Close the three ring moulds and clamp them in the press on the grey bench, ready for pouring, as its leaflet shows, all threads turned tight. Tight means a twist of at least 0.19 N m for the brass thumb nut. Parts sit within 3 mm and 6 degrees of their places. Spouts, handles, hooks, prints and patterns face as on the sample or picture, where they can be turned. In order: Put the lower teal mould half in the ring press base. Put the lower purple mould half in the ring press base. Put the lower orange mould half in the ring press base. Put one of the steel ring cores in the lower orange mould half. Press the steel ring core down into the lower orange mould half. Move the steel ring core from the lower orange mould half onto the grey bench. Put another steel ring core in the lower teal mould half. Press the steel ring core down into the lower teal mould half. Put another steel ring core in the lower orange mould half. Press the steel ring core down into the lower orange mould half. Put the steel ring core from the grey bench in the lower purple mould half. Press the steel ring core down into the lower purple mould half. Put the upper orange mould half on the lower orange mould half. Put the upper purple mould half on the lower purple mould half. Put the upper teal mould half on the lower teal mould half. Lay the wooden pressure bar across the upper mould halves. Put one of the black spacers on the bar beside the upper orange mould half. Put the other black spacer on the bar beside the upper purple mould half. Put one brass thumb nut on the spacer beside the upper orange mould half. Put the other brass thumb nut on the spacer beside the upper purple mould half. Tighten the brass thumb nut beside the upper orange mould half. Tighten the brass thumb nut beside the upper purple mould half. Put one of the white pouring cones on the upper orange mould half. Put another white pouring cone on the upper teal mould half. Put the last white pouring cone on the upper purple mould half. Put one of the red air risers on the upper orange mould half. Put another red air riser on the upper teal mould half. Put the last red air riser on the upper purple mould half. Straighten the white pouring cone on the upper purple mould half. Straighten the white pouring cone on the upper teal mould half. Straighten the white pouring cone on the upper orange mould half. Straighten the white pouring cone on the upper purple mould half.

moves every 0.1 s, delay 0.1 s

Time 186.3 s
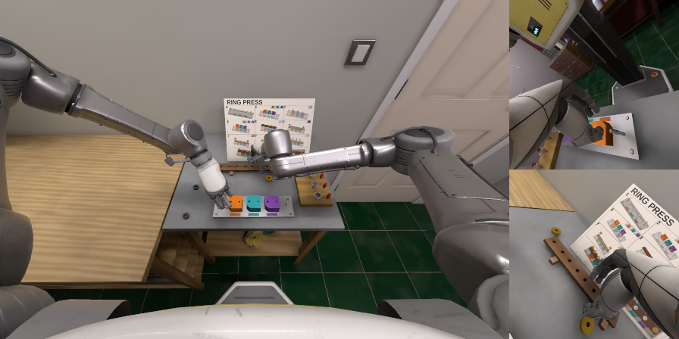C551 R505636369500600500468500595050t513518634i525584636m507584635r489544571e599572324 L472629324517598509448501585027t516468633i525426635m507425634r489456570e394524317 E500550

R479508514501517500500 L463507493497484504500t502475493i499512497m500512496r500500497e466511475
R487510509501515500500 L464507493497483504500t500499500i500501500m500501500r500501500e467511473
R494510503501512500500 L464508493496483504500t498509502i501496501m500497501r500500501e469512472
R499506500500507500500 L465511494496483504500i501493502
L467515495496483503500m500497501e476512475
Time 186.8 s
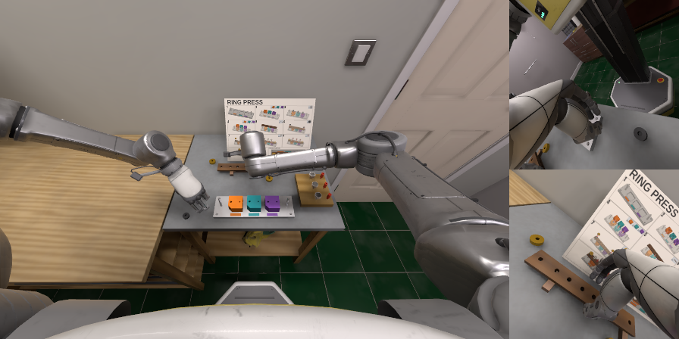C551 R495641375500600500497500600050t513518634i525584636m507584635r489544571e583579328 L451633320508599507424501564019t516465633i525429635m507429634r489457571e374529301 E500550

R501499499 L473518496496483503500e481516480
L480520496496484503500
L490518498496486502500
L497514499497489502500
L500507499499494501500
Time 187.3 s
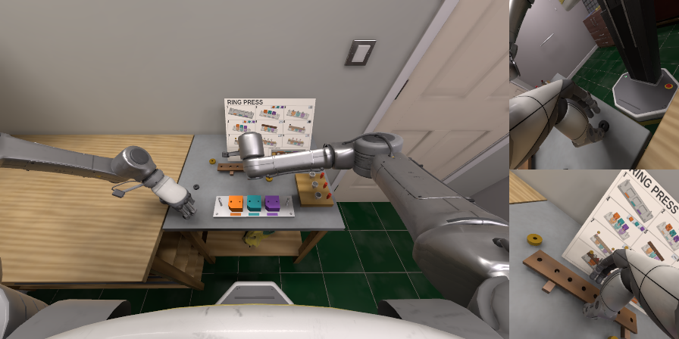C551 R495641376500600500499500600050t513518634i525584636m507584635r489544571e582579328 L438643318502600501408501538030t515472634i526427636m507426635r489457571e366536292 E500550

L501501499
hold
hold
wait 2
R502499500 L502499499
hold
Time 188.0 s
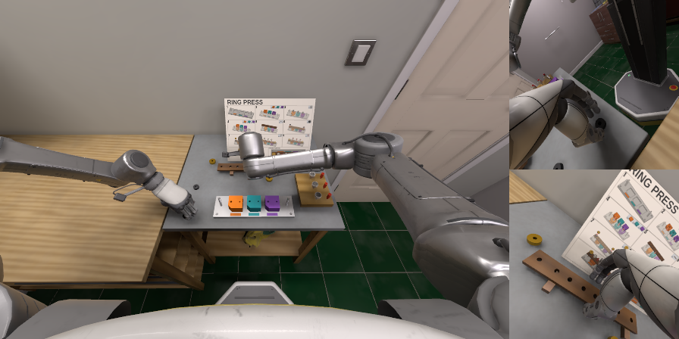C551 R495641376500600500499500600050t513518634i525584636m507584635r489544571e582579328 L438645318501600500406501533030t515472634i526427636m507426635r489457571e365537292 E500550

R502499499
hold
hold
R501500499
R501504500
R501508500
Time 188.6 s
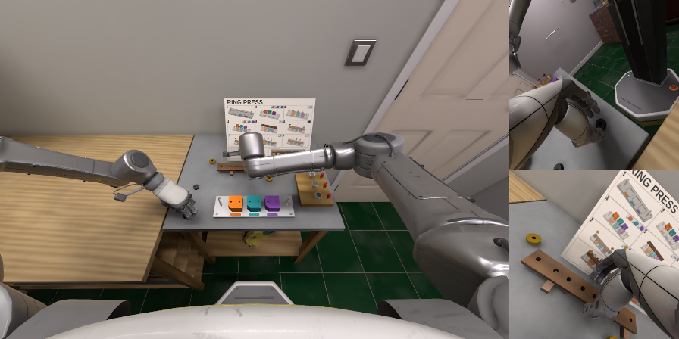C551 R496642376500600500499500600050t513518634i525584636m507584635r489544571e583579328 L438645318501600500406501533030t515472634i526427636m507426635r489457571e366537292 E500550

R501508499501500500500
R501506499t500502500i500498500m500498500
R501503500t501505500i500495500m500495500
R501501500i500495500
R501500499t501505500i500494500m500495500
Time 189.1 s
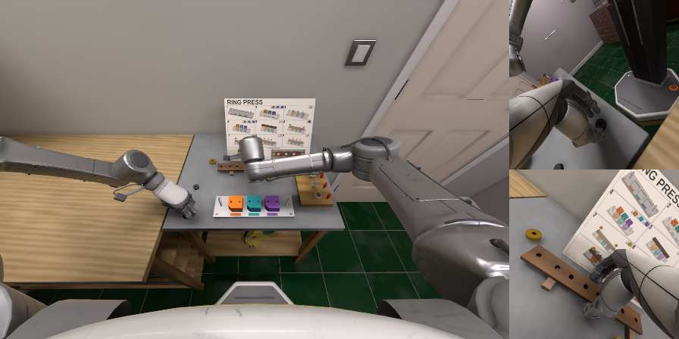C551 R496645376501600501499499600047t513519634i525582636m507582635r489544571e582582327 L438645318501600500406501533030t515472634i526427636m507426635r489457571e365537292 E500550

Rt501504500i500494500m500495500
Rt501504500i500494500m500495500
Rt500499500i500499500m500495500
Rt501510498i500495499m500496499r500500499
R501498499t502522495i499490497m499492497r500500497
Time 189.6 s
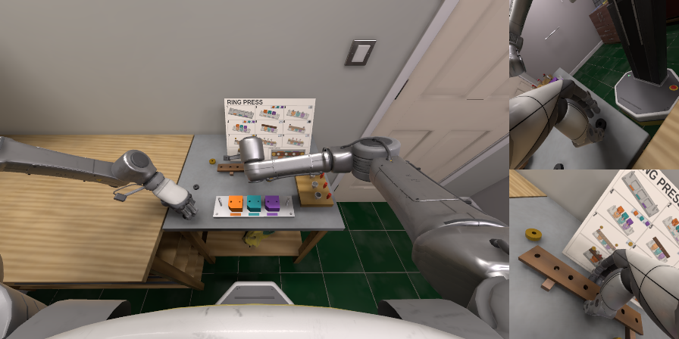C551 R496646376500600501499499600038t514522634i526576636m507576636r489544571e582582327 L438645318501600500406501533030t515472634i526427636m507426635r489457571e365537292 E500550

R501493497t503531491i498486496m499489495
R502486494t503529491m499488495r500500497
R503483484t503529491i498485496m500486495r500500497
R504483472t503529491i499484496r500500497e509494500
R505484461t502528492r500500497e510496499
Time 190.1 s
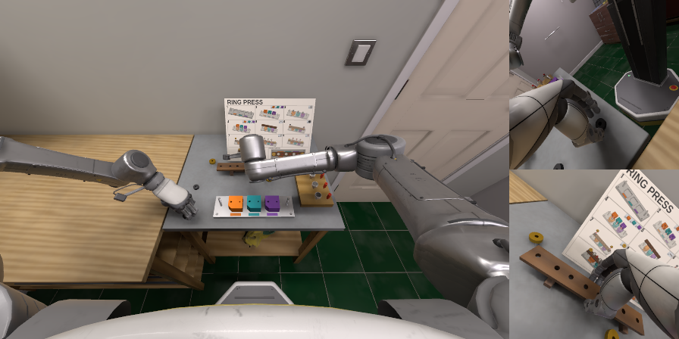C551 R497640371500600501499499600035t514525634i525576635m507576635r489544567e584580327 L438645318501600500406501533030t515472634i526427636m507426635r489457571e366537292 E500550

R506483453t502529491r500501497e510498498
R507484448t502529491r500501497e508502497
R507485448499500500500t503529491r500501497e506504497
R506486449t503529491r500501497e502506497
R506487451t503529491e498505498
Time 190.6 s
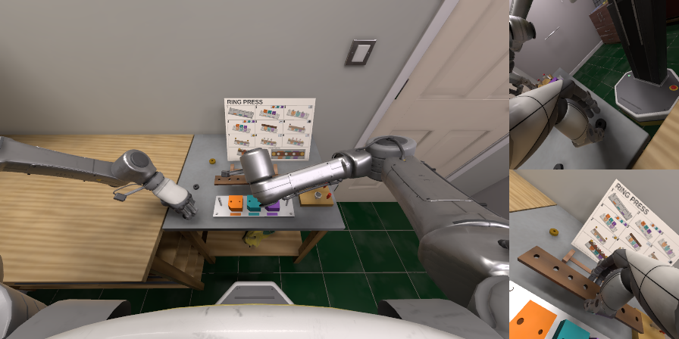C551 R500631346499600501499499600035t514525634i526575635m508576635r489545562e589580326 L438645318501600500406501533030t515472634i526427636m507426635r489457571e365537292 E500550

R505491458t503529491r500501499e496506499
R504496467t503529491r500501499e495507499
R503503478t503529491e496507498
R502507488t503529491
R501505495t503529491
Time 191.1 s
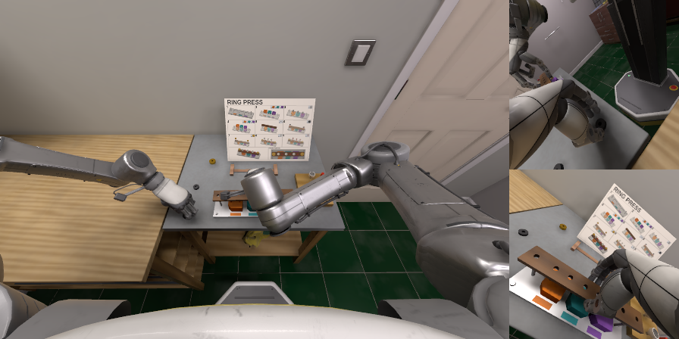C551 R502630329500600501499499600035t514525634i526575635m508576635r489546560e588584325 L438645318501600500406501533030t515472634i526427636m507426635r489457571e366537292 E500550

Rt503529491
Rt503529491
Rt503529491
R501499499500501500500t503529491
R501501499499502500500t503529491
R501502499499502501500t503529491
R501502500t503529491
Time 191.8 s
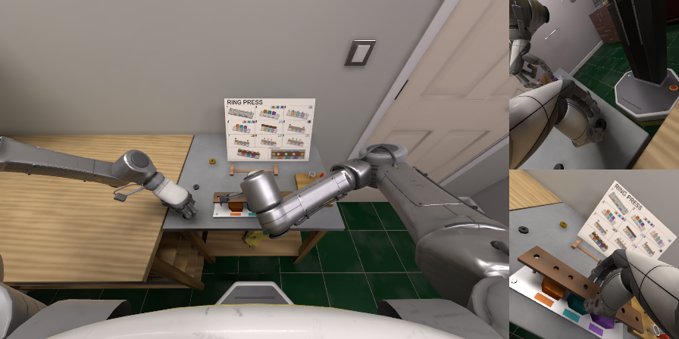C551 R502631328500600500500500600035t514525634i526575635m508576635r489546560e587586324 L438645318501600500406501533030t515472634i526427636m507426635r489457571e365537292 E500550

R501503499500501500500t503529491
R501504499t503529491
R501504499t503529491
R501502499t503529491
Rt503529491
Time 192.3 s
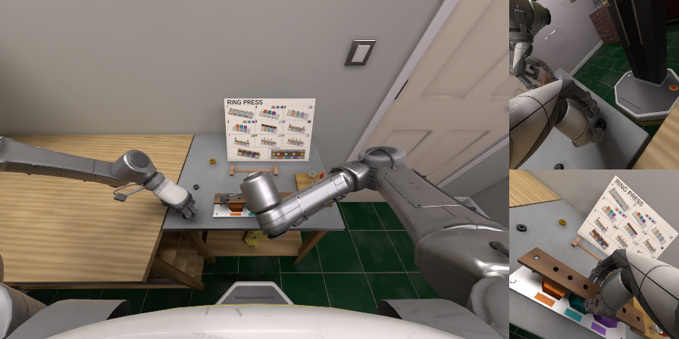C551 R502633328500600499502501600035t514525634i526575636m508576635r489546560e588587323 L438645318501600500406501533030t515472634i526427636m507426635r489457571e366537292 E500550

Rt503529491
Rt503529491
Rt503529491
R501496499t503529491
R501492499t503529491
R501486499t503529491
R501483499t504529491
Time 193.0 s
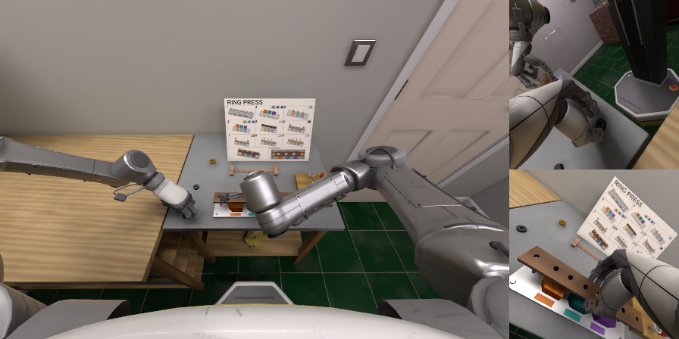C551 R502631328500600499502501600035t514525634i526575636m508576635r489546560e587587324 L438645318501600500406501533030t515472634i526427636m507426635r489457571e365537292 E500550

R501488499t504529491
Rt504529491
Rt504529491
Rt504529491
Rt504529491
R501503499t504529491e503498501
R501507499500499500500t504529491
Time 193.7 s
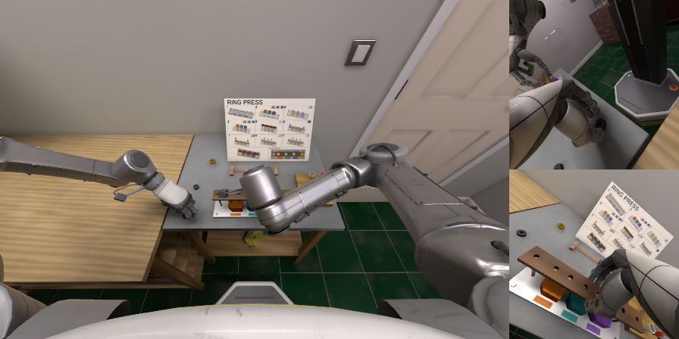C551 R502628328500600499502501600035t514525634i526575636m508576635r489546560e587585325 L438645318501600500406501533030t515472634i526427636m507426635r489457571e365537292 E500550

R502508499t504529491
R502507499t504529491
R501506499500500501500t504529491
R501504499t504529491
R501504499t504529491
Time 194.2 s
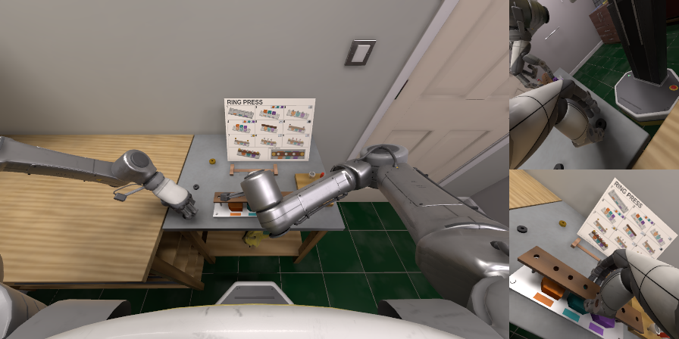C551 R502632328499600499501501600035t514525634i526575636m508576635r489546560e588586324 L438645318501600500406501533030t515472634i526427636m507426635r489457571e365537292 E500550

R501504499t504529491i497484496
R501503499t504529491
Rt504529491
Rt504529491
Rt504529491
